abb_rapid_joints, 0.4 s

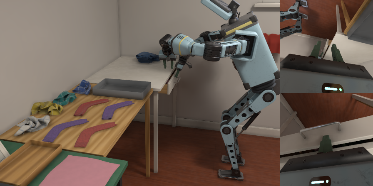R joints 104 39 -103 100 55 -64 73, 550 -191 747, 34 0 -94, 0 100 0, 0. L joints 123 66 -89 92 115 -84 -63, 516 346 980, 0 -43 -91, 100 1 0, 36. Torso joints 393. Base. Camera 166 2142 1489, 28 -89 -36, -96 -29 -2
T_ROB_R: MoveAbsJ [103.7,39.3,-102.6,100.4,54.7,-63.8,72.7], vmax, fine, tool0;
T_ROB_R: g_MoveTo 0.0;
T_ROB_L: MoveAbsJ [122.9,66.0,-89.1,92.3,114.7,-84.0,-62.8], vmax, fine, tool0;
T_ROB_L: g_MoveTo 35.7;
Set_torso [392.7];
Set_base [0.0,0.0,0.0];

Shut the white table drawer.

T_ROB_R: MoveAbsJ [103.7,38.7,-102.0,98.6,53.9,-62.8,72.1], vmax, fine, tool0;
T_ROB_R: g_MoveTo 0.4;
T_ROB_L: MoveAbsJ [122.9,65.9,-89.2,92.1,114.7,-84.0,-62.9], vmax, fine, tool0;
